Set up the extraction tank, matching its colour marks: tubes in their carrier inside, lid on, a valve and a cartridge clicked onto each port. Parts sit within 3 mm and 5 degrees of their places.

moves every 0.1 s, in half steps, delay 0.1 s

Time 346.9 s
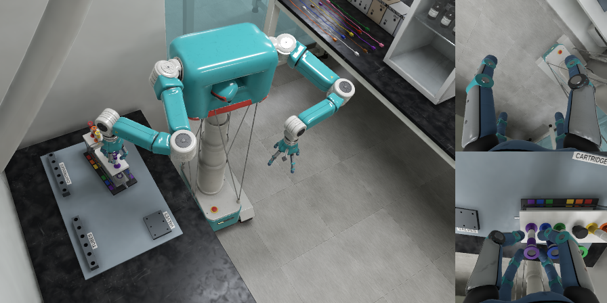C551 R415813485499600499509501600032t500477623i523500623m500522623r477500623e486764466 L594826506500600500410500456126t500573623i573500623m500427623r427500623e647767555

R494436509t500494500i506500500m500507500r494500500
R486418519e477440484
R475416538e455410482
R463420556501500497500e430416481 Le500500500
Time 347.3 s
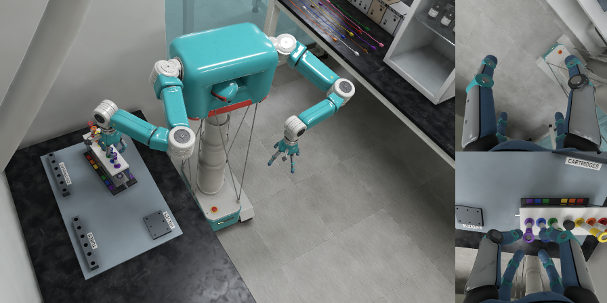C551 R414801486498600499509501600041t500473623i527500623m500527623r473500623e483756464 L594826506500600500410500456126t500573623i573500623m500427623r427500623e647767555

R451430568e409438486
R446438571
R456462560
R469488544
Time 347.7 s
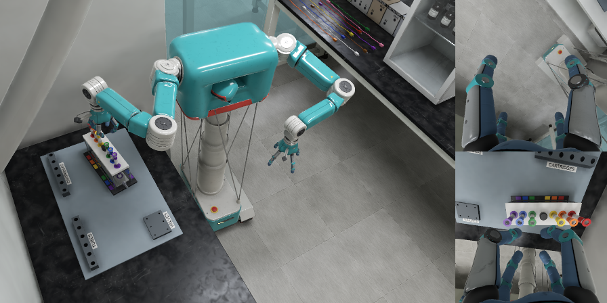C551 R404784501500600499509501600045t500471623i529500623m500529623r471500623e461739461 L593826506500600500410500456126t500573623i573500623m500427623r427500623e647767555

R482500524
hold
R499500503
hold
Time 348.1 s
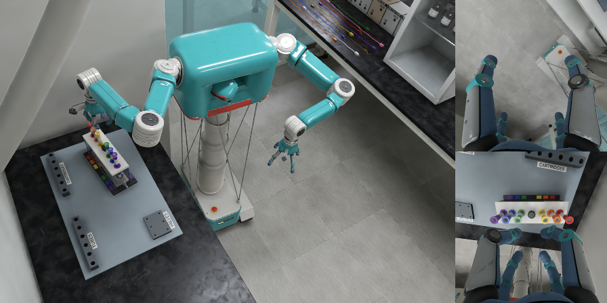C551 R401784505500600500509500600045t500471623i529500623m500529623r471500623e457738461 L593826506500600500410500456126t500573623i573500623m500427623r427500623e647767555

hold
hold
hold
hold
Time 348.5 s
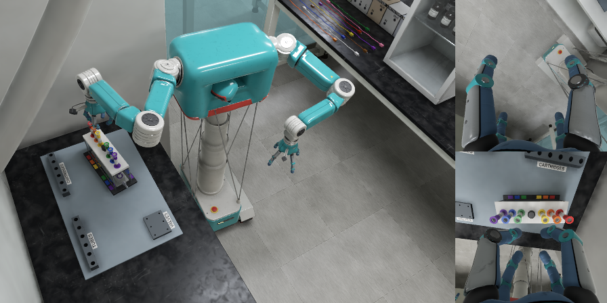C551 R401785506500600500509500600045t500471623i529500623m500529623r471500623e457738461 L593826506500600500410500456126t500573623i573500623m500427623r427500623e647767555

hold
hold
hold
hold
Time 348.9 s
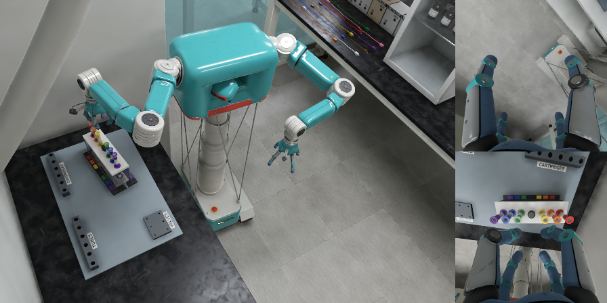C551 R401785506500600500509500600045t500471623i529500623m500529623r471500623e457738461 L594826506500600500410500456126t500573623i573500623m500427623r427500623e647767555

done
